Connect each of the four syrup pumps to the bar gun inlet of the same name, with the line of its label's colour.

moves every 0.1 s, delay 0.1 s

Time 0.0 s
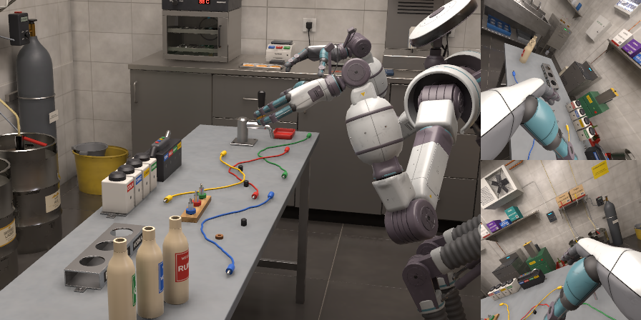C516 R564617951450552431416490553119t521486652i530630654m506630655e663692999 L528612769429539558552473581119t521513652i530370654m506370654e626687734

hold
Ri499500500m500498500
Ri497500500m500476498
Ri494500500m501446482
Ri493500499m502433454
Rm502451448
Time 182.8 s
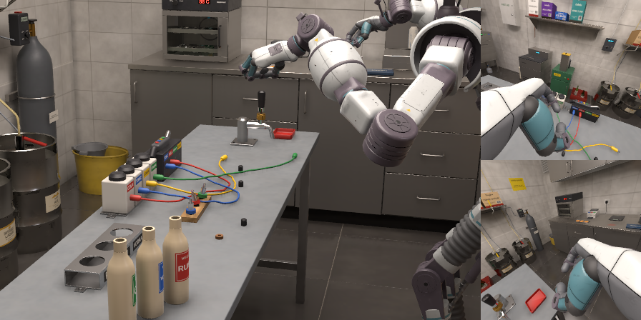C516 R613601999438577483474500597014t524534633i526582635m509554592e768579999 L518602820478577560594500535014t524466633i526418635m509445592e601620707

L513529532499505500500
L515532536499506500500t500503500
L516534538499506500500i500499500
L516534538499506500500
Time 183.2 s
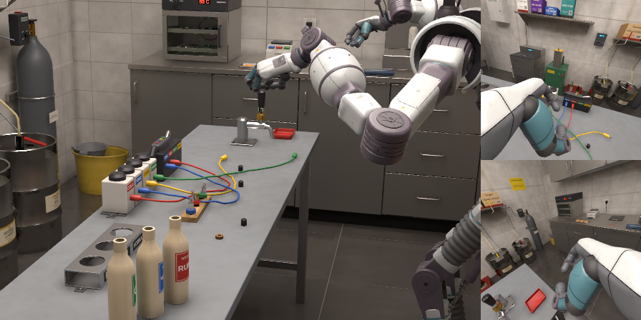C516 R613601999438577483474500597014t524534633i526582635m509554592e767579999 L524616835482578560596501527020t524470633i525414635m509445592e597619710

L516534539499506500500
L516534539499507500500
L516534539499508499500
L516534538499507499500
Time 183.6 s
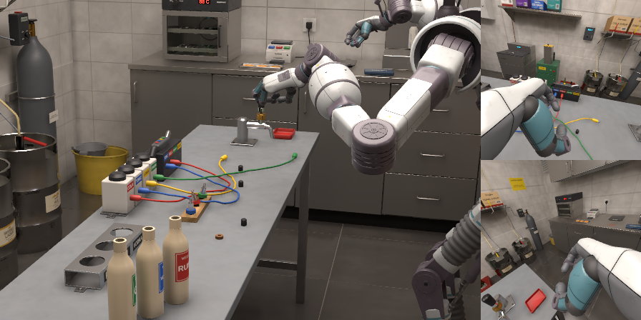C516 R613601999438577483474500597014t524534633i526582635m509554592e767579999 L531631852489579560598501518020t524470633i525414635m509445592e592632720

L516534538499507500500
L516534538499507500500e496532529
L517534538498507500500e496530530
L516533539499506500500e498530531
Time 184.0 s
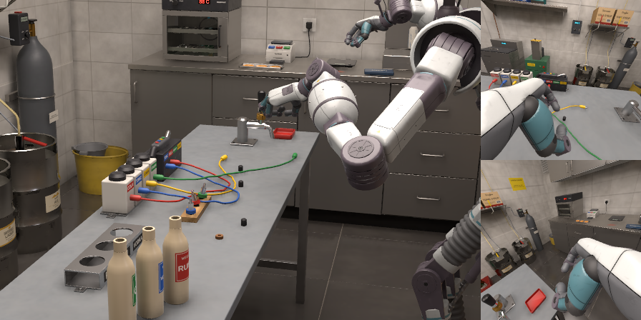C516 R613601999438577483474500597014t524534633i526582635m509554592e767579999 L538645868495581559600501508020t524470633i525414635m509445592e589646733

L516534539499507500500
L516534538499507500500
L516534538499507500500
L516534538499507500500e502524529
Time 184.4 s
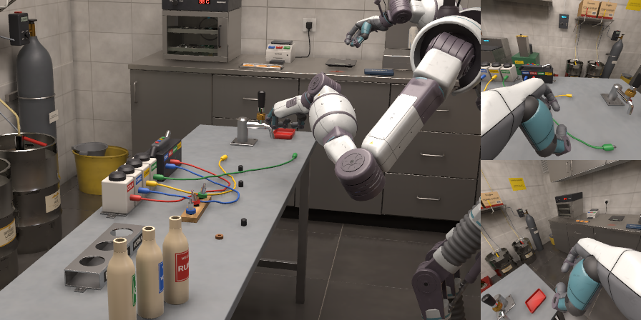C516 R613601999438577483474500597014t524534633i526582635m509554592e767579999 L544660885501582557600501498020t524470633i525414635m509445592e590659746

L516533538499506500500e502522529
L516533538499506500500e505522530
L516533538499506500500e506520530
L516533537499506500500e506518529
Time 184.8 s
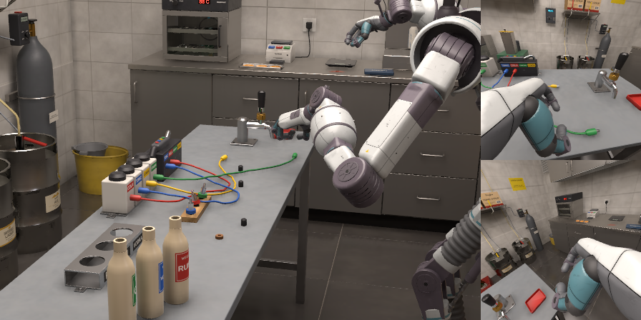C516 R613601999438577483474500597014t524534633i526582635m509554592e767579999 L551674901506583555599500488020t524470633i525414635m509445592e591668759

L514529532499505500500e505515525
L511522525499504500500
L506512514
L502504504
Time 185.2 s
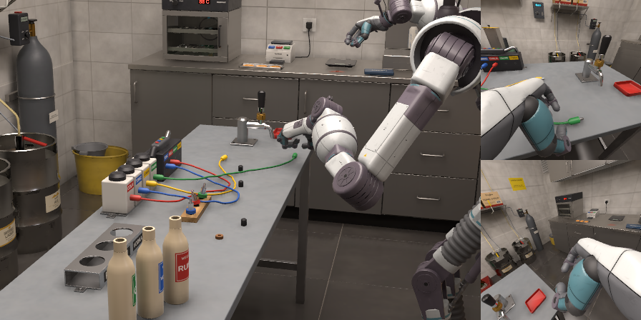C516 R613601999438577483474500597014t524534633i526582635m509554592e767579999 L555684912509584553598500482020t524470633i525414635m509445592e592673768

hold
L500500499
hold
hold
L499507510
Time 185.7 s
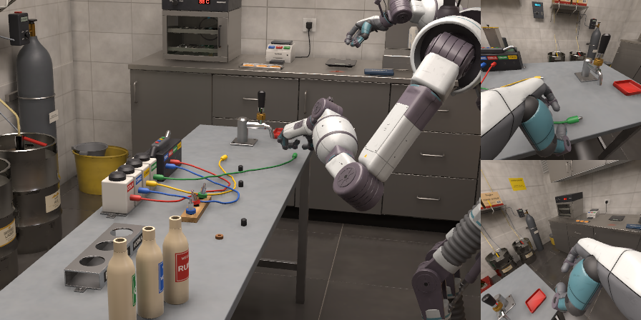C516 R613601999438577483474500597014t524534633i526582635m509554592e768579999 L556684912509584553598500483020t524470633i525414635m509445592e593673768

L498513519
L498516522
L497516519
L499515513
